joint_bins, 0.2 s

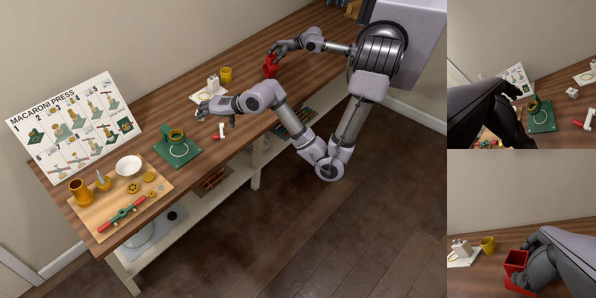R joints -14 24 110 25 -39 58, 482 -332 938, 40 59 -71, 82 -57 -1, 29, tips 14 25 124, 22 69 125, 5 70 125, -12 41 57, -27 38 53. L joints -2 16 135 12 -78 14, 471 297 1083, 28 -8 -96, -96 -2 -28, 96, tips 15 12 123, 26 -105 124, 5 -106 125, -16 -106 122, -40 -102 103. Torso joints 641. Base. Camera 74 1025 1854, 31 -59 -75, -90 -43 -3

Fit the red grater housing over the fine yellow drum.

127 141 149 125 113 148 38 128 128 128 128 128 128 128 128 128 128 128 128 128 129 127 128 128 128 128 128 128 255 128 128 128 128 128 128 128 128 128 128 128 128 128 128 128 128 128 128 128
